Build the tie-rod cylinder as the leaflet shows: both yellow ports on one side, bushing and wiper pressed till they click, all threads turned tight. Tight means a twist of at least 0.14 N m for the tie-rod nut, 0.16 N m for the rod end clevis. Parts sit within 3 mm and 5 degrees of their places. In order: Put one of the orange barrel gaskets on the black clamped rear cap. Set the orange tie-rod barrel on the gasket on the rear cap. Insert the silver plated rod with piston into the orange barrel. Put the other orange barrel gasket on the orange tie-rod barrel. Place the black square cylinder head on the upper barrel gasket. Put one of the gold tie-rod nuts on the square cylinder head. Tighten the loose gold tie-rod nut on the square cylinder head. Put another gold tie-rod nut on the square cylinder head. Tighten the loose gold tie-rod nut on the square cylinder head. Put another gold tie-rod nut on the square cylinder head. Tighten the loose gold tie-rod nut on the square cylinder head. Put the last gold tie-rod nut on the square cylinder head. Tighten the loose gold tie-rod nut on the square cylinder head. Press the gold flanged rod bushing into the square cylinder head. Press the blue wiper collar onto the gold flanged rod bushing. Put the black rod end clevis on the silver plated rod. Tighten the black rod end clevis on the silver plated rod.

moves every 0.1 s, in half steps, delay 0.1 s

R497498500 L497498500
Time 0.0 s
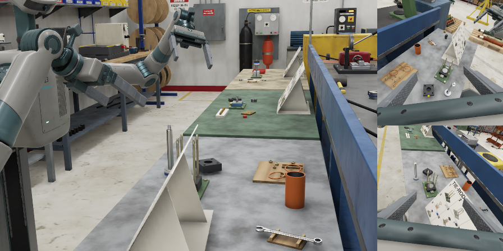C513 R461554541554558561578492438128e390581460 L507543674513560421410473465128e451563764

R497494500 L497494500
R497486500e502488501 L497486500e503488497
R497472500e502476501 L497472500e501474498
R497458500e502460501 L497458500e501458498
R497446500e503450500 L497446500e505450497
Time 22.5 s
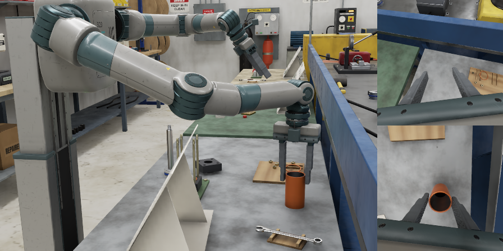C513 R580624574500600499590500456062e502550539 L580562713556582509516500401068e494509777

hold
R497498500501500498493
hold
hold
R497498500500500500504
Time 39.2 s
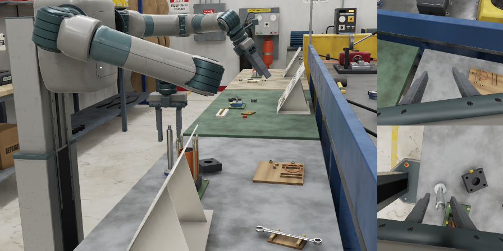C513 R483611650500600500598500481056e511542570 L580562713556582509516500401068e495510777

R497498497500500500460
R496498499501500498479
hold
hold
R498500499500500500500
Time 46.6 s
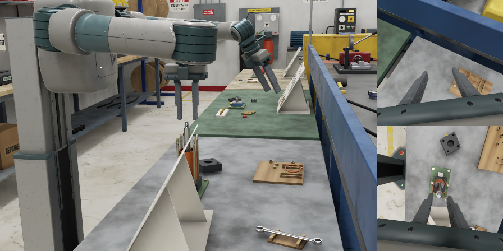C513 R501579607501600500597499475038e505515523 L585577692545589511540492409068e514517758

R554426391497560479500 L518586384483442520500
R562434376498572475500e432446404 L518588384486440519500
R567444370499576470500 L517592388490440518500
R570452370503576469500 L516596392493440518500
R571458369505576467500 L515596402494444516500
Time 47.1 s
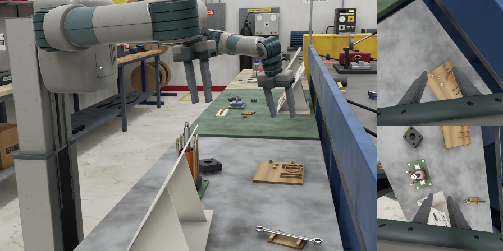C513 R513563584515599495576485436038e493501504 L590597666523596516578492438071e530528728

R571464366509576465500 L512594415497448513500
R571468366512574465500 L511588433499460510500
R571472366514572462500e410512427 L506582453500474506500
R571478366517570462500 L504570471500486503500
R571486369520570462500 L502558489
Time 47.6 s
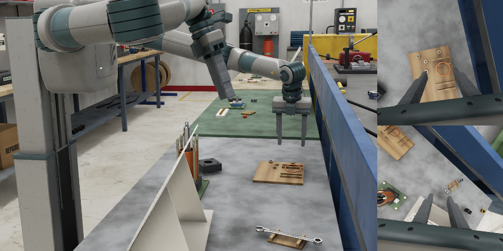C513 R530555554535593488522479405038e473501485 L593618647505598519595501470071e534540698

R567494376520564464500 L501540498
R562504385519556466500 L502520504500500497500
R552514403516544472500
R543524423513530479500
R530532447506518487500e476518488 L497498503
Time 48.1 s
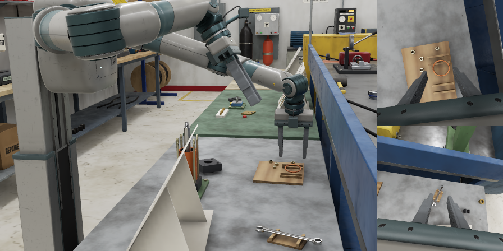C513 R545555526550584481472495404038e456508475 L594627645504598520596501473071e533544693

R519536469502508491500e487516494 Le500500494
R509528487 L497498503
R503514497
hold
hold
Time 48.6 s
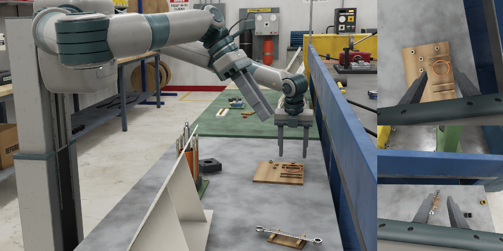C513 R550562518554582480464500407038e452511473 L594627645505598519596501473071e533544694

hold
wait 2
R499496504 L499498504
R499496507 L498498506
R499496507 L499498507
hold
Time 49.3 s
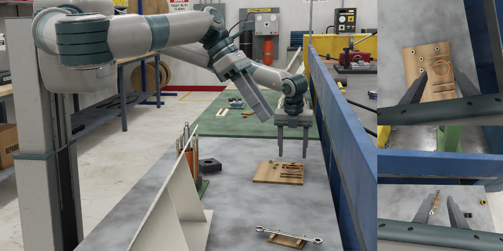C513 R550562519554582480464500407038e452511473 L594627646505598520596501473071e533544694

hold
L497498503
hold
L497500503
L499518504498500499500
L503540505
L503554505
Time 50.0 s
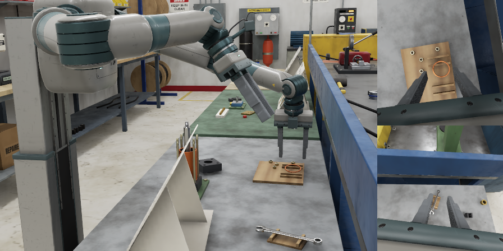C513 R550562519554582480464500407038e452511473 L594628646505598519596501473071e533544694

L500552506
L500540506498500499500
L499530504
L499516504
hold
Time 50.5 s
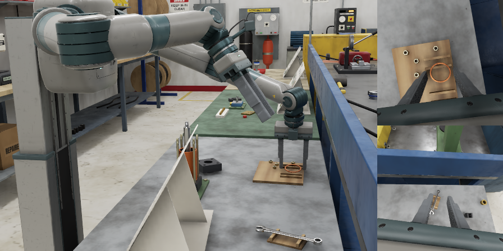C513 R550562519554582480464500407038e452511473 L595639647505598519596500473071e531549691

hold
L497498503500500500496
hold
L499498502500500500496
hold
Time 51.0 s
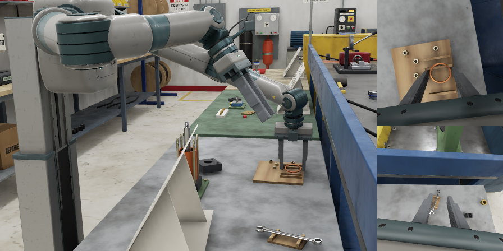C513 R550562519554582480464500407038e452511473 L595639647505598519596500473063e531549691

L499498502500500500496
hold
L497498503500500500496
hold
L497498503498500499496
hold
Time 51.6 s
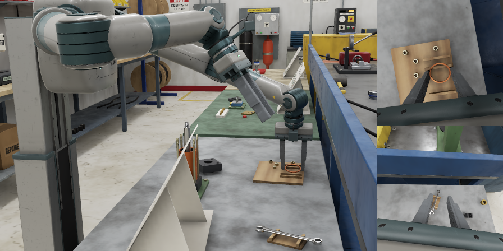C513 R550562519554582480464500407038e452511473 L595639647505598519596500473058e531549691

hold
L499496502500500500505
hold
hold
L496472502
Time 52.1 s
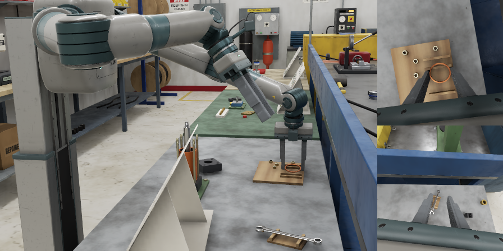C513 R550562519554582480464500407038e452511473 L595639647505598518596500473058e531549691

L492444501500502500500
L476416495499508502500
L455408485497514503500
L437408478496526502500
L426414473495536503500
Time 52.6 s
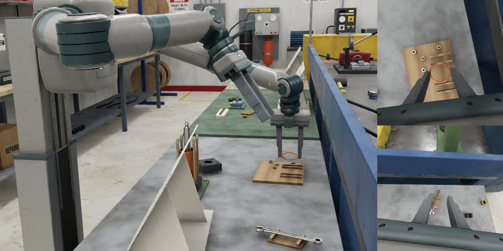C513 R550562519554582480464500407038e452511473 L590625645507598517594499467058e533544698

L420422470496542505500
L418428469496544505500
L417434468496544505500
L415438467495544506500
L414438468495544506500
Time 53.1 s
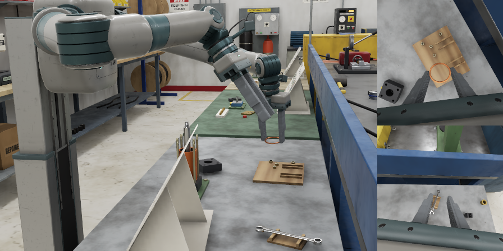C513 R550562519554582480464500407038e452511473 L573609638510599511579499439058e533538709

L412440467496544507500
L411442465496544507500
L411444465496544507500
L411446465496544507500
L408448466498544506500
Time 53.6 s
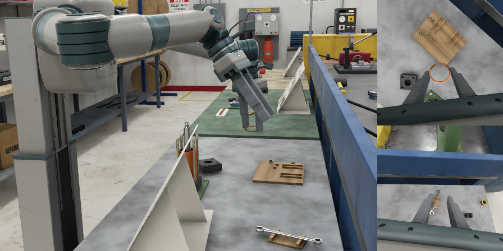C513 R550562519554582480464500407038e452511474 L554596630509599505554499416058e534534711

L408450466498544506500
L405450466498546506500
L405452466499546507500e512470468
L405454466499544507500e516446463
L404456465499544507500e515444458
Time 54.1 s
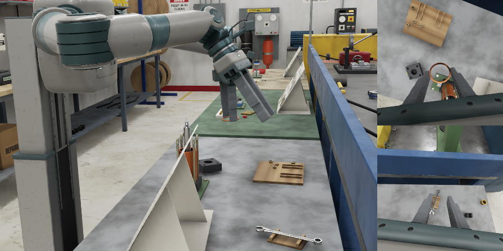C513 R550562519554582480464500407038e452511474 L534585622506600501522500402058e536529706

L401460465499544507500
L399464464501544508500
R499498504 L398468465501542508500
L401478465500536506500
L408490469499528504500
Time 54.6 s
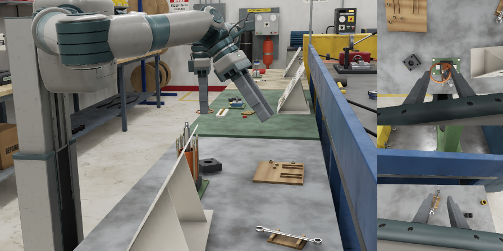C513 R550562519554582480464500407038e452511474 L512577614501600500489500401058e539521694

L426512476500516503500
L449534485500508503500
L471556494
L489566498
L496562502
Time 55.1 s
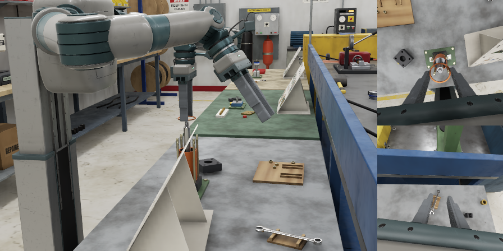C513 R550562519554582480464500407038e453511474 L499583609500600500478500402058e538525684

L497548503
L497528503
hold
hold
hold
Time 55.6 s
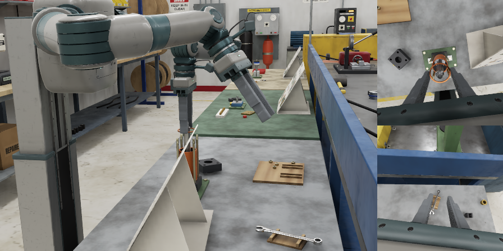C513 R550562519554582480464500407038e453511474 L499591609500600500479500402058e537532684

L500516503
L502534501497502500500
L502550501
L499556502
L499552502
L497546503
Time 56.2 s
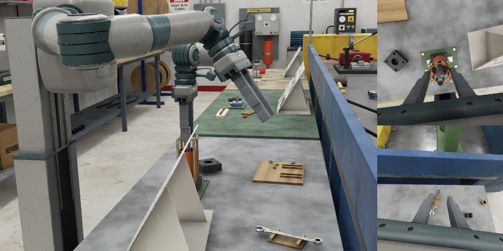C513 R550562519554582480464500407038e453511474 L500599609499600499478499403058e535537686

L499534502
L497524503
hold
hold
hold
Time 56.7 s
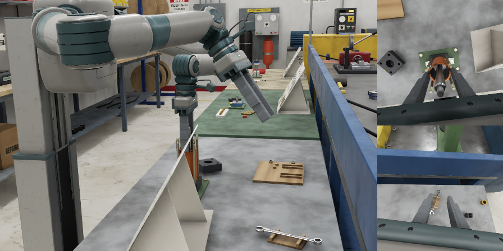C513 R550562519554582480464500407038e453511474 L500607609499600499478499403058e534542687

L499498502500500500510
Le503492497
hold
hold
hold
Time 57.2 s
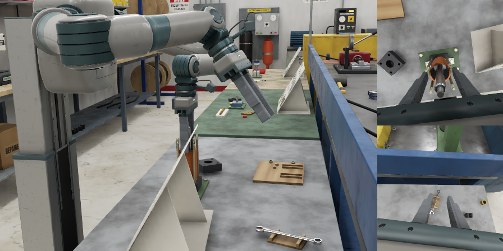C513 R550562519554582480464500407038e453511474 L500607609499600499478499403068e534541687

hold
L497474503
L497444503
L499410502
L497394503
L499390502
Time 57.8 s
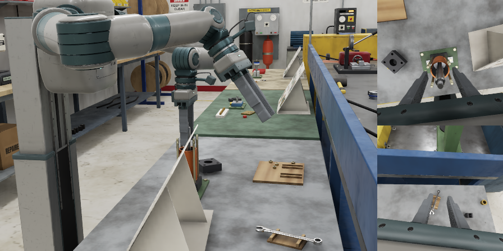C513 R550562519554582480464500407038e453511474 L500599609500600499478499403068e536536686

L502398504
L513416509500502500500
L531438516500508500500
L556468530502518501500
L576494544502528501506
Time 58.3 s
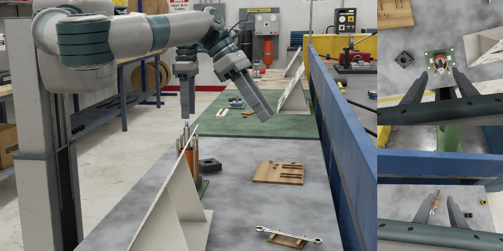C513 R550562519554582480464500407038e453511474 L502578610500600498476498403068e538523686

L582522558501536498500
L579540565500542497510
L565554572498544499500
L551562576500544500511e481526592
L534568580501544498500e478526590
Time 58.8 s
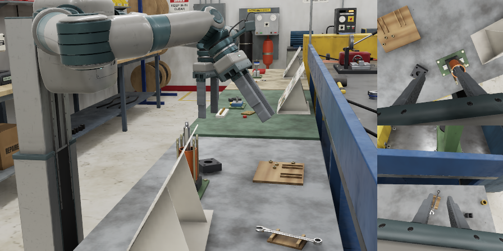C513 R550562519554582480464500407038e453511474 L519583621499600499451499413084e537524704

L522572582501544498509e474530586
L508576583500544497500e470532587
L498578582498544499500
L486578580498544499500
L480580578500542500500
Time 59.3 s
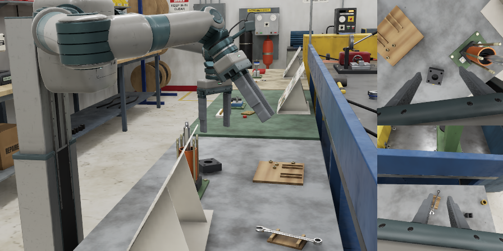C513 R550562519554582480464500407038e453511474 L524599639500600499424499435104e531531724

L474582573500540500500
L474582564500538500500
L475578550500528500500
L481572537500518500500
L490560521e485524508
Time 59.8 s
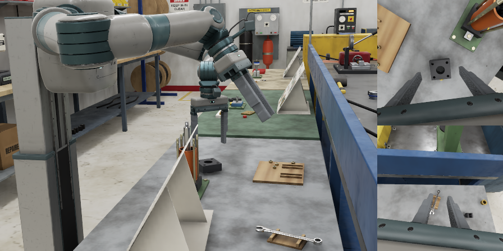C513 R550562519554582480464500407038e453511474 L519618654499600499408499461104e523538739

L494548510501504498500
L497528503
hold
hold
hold
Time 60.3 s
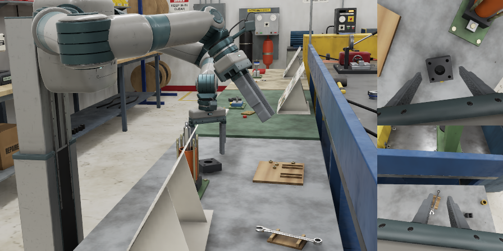C513 R550562519554582480464500407038e453511474 L518628657500600500406500465104e520543740

L499520502
L499542502
L497554500500498500500
L497550500
L497538500
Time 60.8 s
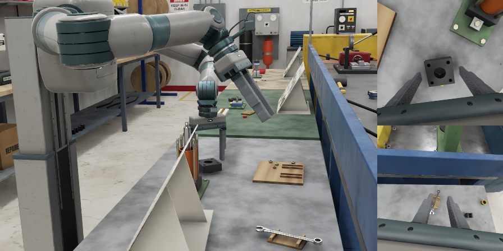C513 R550562519554582480464500407038e453511474 L518635657500600500407500464104e519546739

L499528502
hold
hold
L499500502
L499500502498500499460
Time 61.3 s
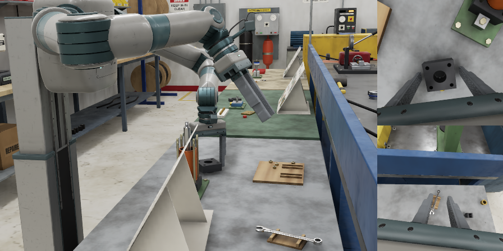C513 R550562519554582480464500407038e453511474 L518640657500600500407500464104e518549739

L499500502498500499460
L499498502500500500460
L497498500500500500460
L497498500500500500490
L497498500500500500490
L497498500500500500490
hold
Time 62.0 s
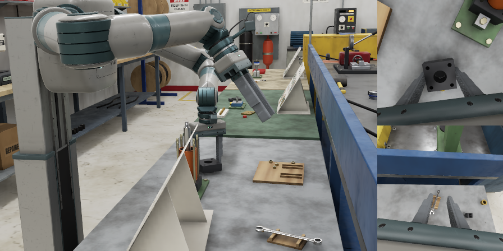C513 R550562519554582480464500407038e453511474 L518640657500600500407500464076e518549739

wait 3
L497472500
L497442500500498500500
L498404493500492500500e521450503
L495374488500484500500
L491366477500472500500
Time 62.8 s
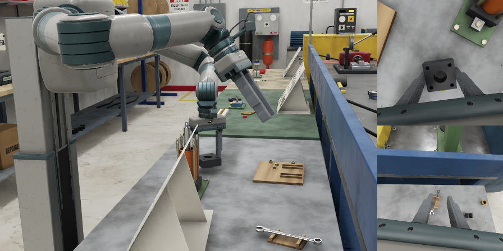C513 R550562519554582480464500407038e453511474 L518632657500600500407500462076e519546739

L486368467500464500500
L481376457500458500500
L479380450500456500500e540454447
L477382444500456500500e542454436
L475386437500456500500e543456423
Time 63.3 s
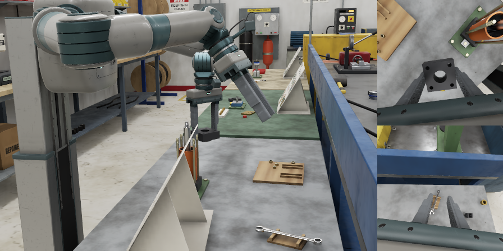C513 R550562519554582480464500407038e453511474 L515605649499600500421499438076e526535733

L471390430498456499500e542454412
L469396426498456499500e540452405
L467402422500456500500e536450394
L466406417500458500500e531448387
L465414412500458500500e527442386
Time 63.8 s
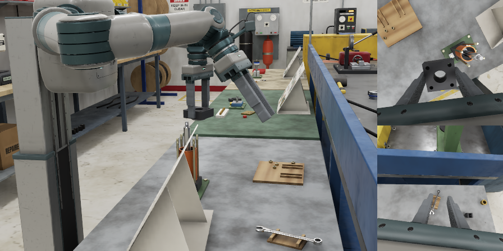C513 R550562519554582480464500407038e453511474 L509583634500600500447500415076e535525714

L464426411498460499500e520418391
L465446415500466500500e514428401
L466466423500474500500e506454410
L472498441500482500500e500494429
L481522460498490499500e498518456
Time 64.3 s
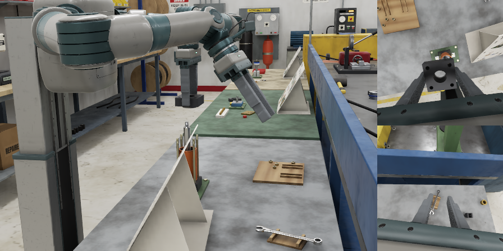C513 R550562519554582480464500407038e453511474 L502570614499600500473500404076e540512689

L490536481e499530483
L494534495497498500500e498528499
L496520502e499514502
L497504503
hold
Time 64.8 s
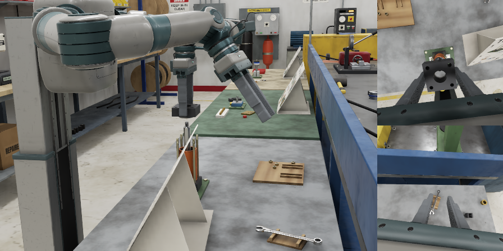C513 R550562519554582480464500407038e453511474 L500577608500600500478499403076e539517683

hold
hold
L499514504
L499534504
L498552506
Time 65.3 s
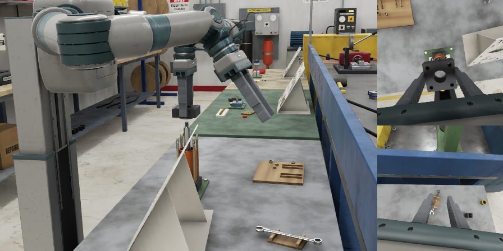C513 R550562519554582480464500407038e453511474 L500578608500600499478499403076e539517683

L497556503
L497554503501500498500
L497548503
L497534503
L496522502
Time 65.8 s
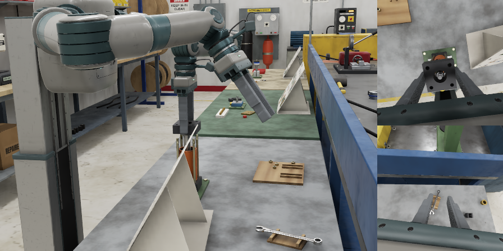C513 R550562519554582480464500407038e453511474 L500592609500600500478500402076e538527684

L497514503
L497514503
L497518503
L499520502
L499512502
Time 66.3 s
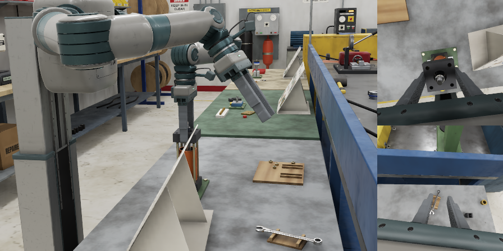C513 R550562519554582480464500407038e453511474 L500598609500600500478500403076e537531684

hold
hold
hold
L497500503
L497508503
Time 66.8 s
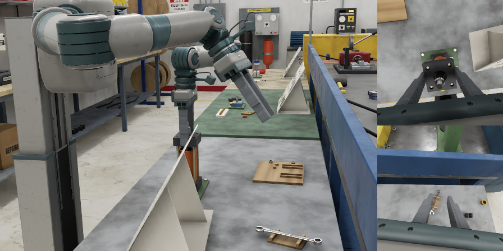C513 R550562519554582480464500407038e453511474 L500601608500600500478500403076e536533685

L497512503
L497510503
L497506503
L497504503
L497500500
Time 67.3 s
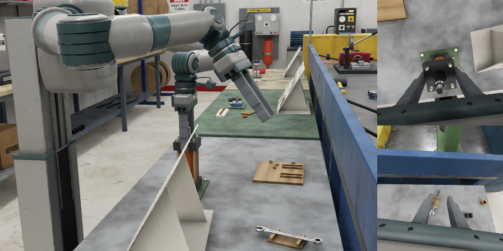C513 R550562519554582480464500407038e453511474 L500605609500600500478500402076e536535685

hold
hold
L497494503
hold
L497500503499500502516
hold
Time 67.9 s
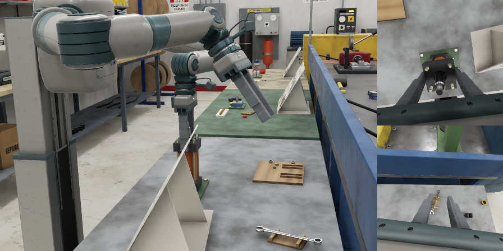C513 R550562519554582480464500407038e453511474 L500605609500600500478500402076e536536685

hold
hold
hold
hold
L499472502e505476494
L499442502
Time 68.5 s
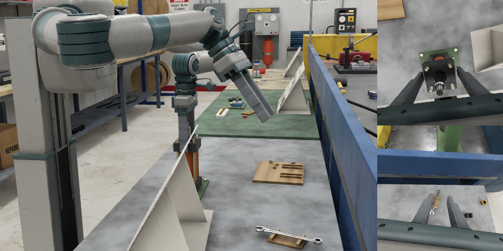C513 R550562519554582480464500407038e453511474 L500605609500600500478500403092e536536685

L499408502
L497392503
L499390504
L503400505
L521424515502498501500
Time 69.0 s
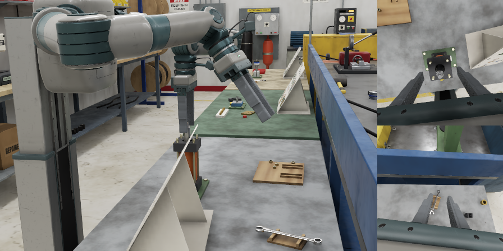C513 R550562519554582480464500407038e453511474 L500587608500600499478499402092e538524684

L543448527502496501500
L571476543500490500500
L592498556500486500493
L604518563500482500500
L607532563500480500482
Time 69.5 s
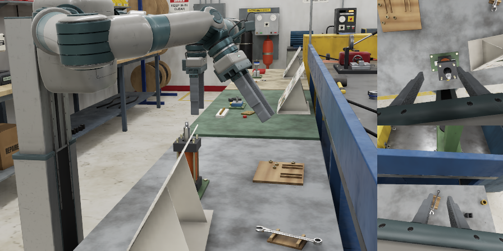C513 R550562519554582480464500407038e453511474 L511577615500600500483500402086e539516695

L605540562501478498500
L604546560501478498483e486516575
L604550560500478497500
L604554560500478497484
L599558559498478499500
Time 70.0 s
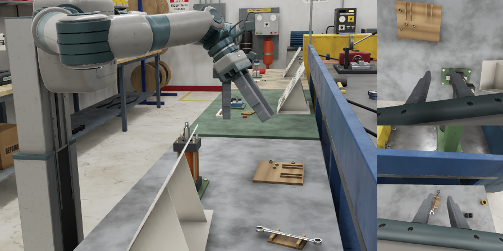C513 R550562519554582480464500407038e453511474 L535586628499600500499500400051e536520713

L598560558498478499491
L598564558500478497500
L595568555500478497500
L593572554500478497500
L589574550500478497500
